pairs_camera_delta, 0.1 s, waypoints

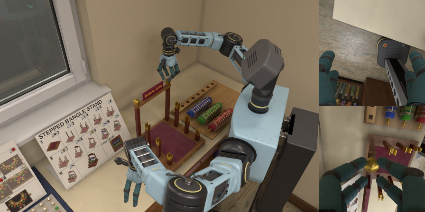R 44 -149 1416, 0 75 66, 81 39 -44, 14, tips 18 -15 131, 19 16 131, -19 15 131, -19 -15 131. L -74 301 1044, 0 75 67, 43 -60 67, 112, tips 19 66 131, 19 -66 131, -19 -66 131, -19 66 131. Base. Camera 1174, 0 -75 -66

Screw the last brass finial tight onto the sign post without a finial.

R: position x=+1 y=+1 z=+0 rotation rx=-0.1 ry=-32.7 rz=-29.3 grip=+1 thumb thumb_x=+0 thumb_y=-1 thumb_z=+0 index index_x=+0 index_y=+1 index_z=+0 middle middle_x=+0 middle_y=+0 middle_z=+0 ring ring_x=+0 ring_y=+0 ring_z=+0 | L: position x=+0 y=+0 z=+0 rotation rx=+0.0 ry=+0.0 rz=+0.0 | base forward=+0 left=+0 turn_left=+0.0
